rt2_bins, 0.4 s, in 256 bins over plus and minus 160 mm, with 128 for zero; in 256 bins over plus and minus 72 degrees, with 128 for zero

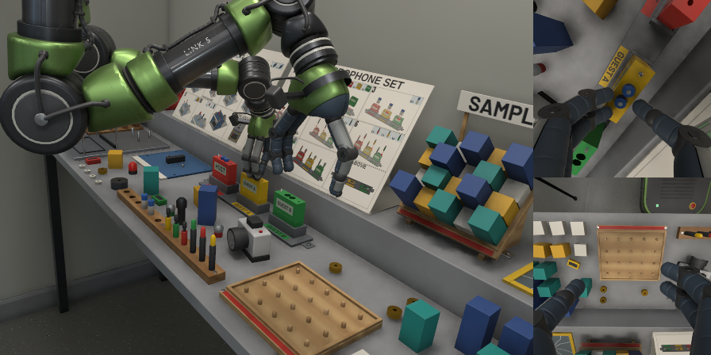R 329 -399 272, 0 0 -100, -10 99 0, 83, tips 0 -50 145, 12 50 147, -12 50 147. L 544 -2 106, -6 -3 -100, 89 45 -7, 21, tips 0 20 145, 12 -17 147, -12 -18 147. Base. Camera -111 -848 501, 59 73 -36, 79 -60 8

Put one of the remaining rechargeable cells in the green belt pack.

0 128 128 128 128 128 128 87 128 128 128 128 128 128 128 128 128 124 129 140 128 128 128 213 128 127 128 128 128 128 128 129 128 128 128 128
